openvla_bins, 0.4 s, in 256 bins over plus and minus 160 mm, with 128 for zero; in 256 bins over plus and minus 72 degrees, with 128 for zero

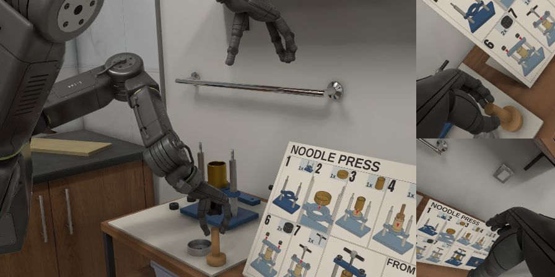R 84 -136 832, 4 97 22, 95 -11 28, 81, tips 13 -10 103, 18 89 104, 3 90 105, -11 90 102, -24 88 86. L 15 196 1072, 5 97 22, -92 13 -38, 19, tips 13 -21 105, 20 -53 106, 6 -52 105, -8 -34 56, -18 -33 50. Base. Camera 515, -4 -97 -22

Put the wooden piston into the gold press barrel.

128 128 128 128 128 128 255 128 128 128 128 128 128 128 128 128 128 128 128 128 128 128 128 128 128 128 128 128 0 129 121 125 127 131 126 127 131 126 128 128 126 128 128 126 128 128 128
